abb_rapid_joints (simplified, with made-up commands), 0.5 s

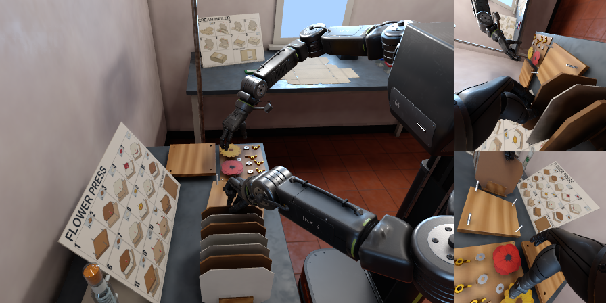R joints 67 60 -91 96 78 -33 -3, 534 -245 116, 0 0 -100, 77 64 0, 81, tips 13 -11 103, 20 89 104, 5 90 105, -9 33 56, -18 32 51. L joints 70 45 -89 97 78 -32 -49, 563 96 161, 50 0 -87, 0 100 0, 0, tips 12 -31 104, 21 -44 105, 5 -44 105, -8 -33 55, -18 -33 50. Torso joints 767. Base. Camera 596 610 736, -3 -79 -61, -100 4 0
T_ROB_R: MoveAbsJ [67.3,60.2,-91.4,95.8,77.8,-33.5,-2.8], v10, fine, tool0;
T_ROB_R: g_MoveTo 80.6;
T_ROB_R: Set_thumb [12.7,-10.6,103.2];
T_ROB_R: Set_index [19.9,88.9,104.3];
T_ROB_R: Set_middle [5.3,89.6,105.3];
T_ROB_R: Set_ring [-8.5,33.4,56.0];
T_ROB_R: Set_little [-18.2,32.3,50.5];
T_ROB_L: MoveAbsJ [70.0,44.9,-89.3,97.1,77.8,-32.4,-48.9], v10, fine, tool0;
T_ROB_L: g_MoveTo 0.5;
T_ROB_L: Set_thumb [12.2,-31.2,104.4];
T_ROB_L: Set_index [20.5,-44.2,105.5];
T_ROB_L: Set_middle [5.4,-44.4,105.0];
T_ROB_L: Set_ring [-8.4,-33.4,55.2];
T_ROB_L: Set_little [-18.3,-32.9,49.8];
Set_torso [767.2];
Set_base [0.0,0.0,0.0];

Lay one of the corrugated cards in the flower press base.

T_ROB_R: MoveAbsJ [67.3,60.3,-91.4,95.9,77.7,-33.5,-2.8], v10, fine, tool0;
T_ROB_R: Set_thumb [12.5,-10.3,103.3];
T_ROB_R: Set_middle [4.8,89.6,105.3];
T_ROB_R: Set_ring [-8.5,33.4,56.1];
T_ROB_R: Set_little [-17.7,32.3,50.7];
T_ROB_L: MoveAbsJ [71.9,45.7,-88.4,98.9,78.5,-34.6,-47.8], v30, fine, tool0;
T_ROB_L: g_MoveTo 0.0;
T_ROB_L: Set_thumb [15.2,-52.7,94.9];
T_ROB_L: Set_index [17.2,-34.7,101.4];
T_ROB_L: Set_middle [4.7,-35.8,100.7];
T_ROB_L: Set_ring [-8.3,-33.3,50.9];
T_ROB_L: Set_little [-16.7,-32.9,46.4];
